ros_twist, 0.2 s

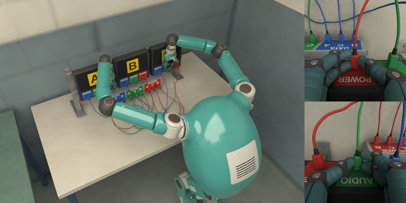R 580 -48 989, 11 1 -99, -9 100 0, 6, tips 0 -9 144, 12 15 146, -12 14 146. L 579 380 989, 11 0 -99, 5 100 1, 7, tips 0 11 144, 12 -13 146, -12 -13 146. Base. Camera -629 710 2087, 63 -33 -70, -48 -88 -2

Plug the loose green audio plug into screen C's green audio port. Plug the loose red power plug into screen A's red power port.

right_twist: {linear: {x: -0.028, y: 0.011, z: 0.011}, angular: {x: 0.00, y: 0.00, z: 0.00}}
right_gripper: {position: 0.006}
right_thumb: {thumb_x: 0.000, thumb_y: -0.095, thumb_z: 0.045}
right_index: {index_x: 0.000, index_y: 0.080, index_z: 0.030}
right_middle: {middle_x: 0.000, middle_y: 0.081, middle_z: 0.030}
left_twist: {linear: {x: -0.029, y: 0.010, z: 0.011}, angular: {x: 0.00, y: 0.00, z: 0.00}}
left_gripper: {position: 0.007}
left_thumb: {thumb_x: 0.000, thumb_y: 0.096, thumb_z: 0.045}
left_index: {index_x: 0.000, index_y: -0.080, index_z: 0.030}
left_middle: {middle_x: 0.000, middle_y: -0.080, middle_z: 0.030}
cmd_vel: {linear: {x: 0.004, y: 0.000}, angular: {z: -0.01}}
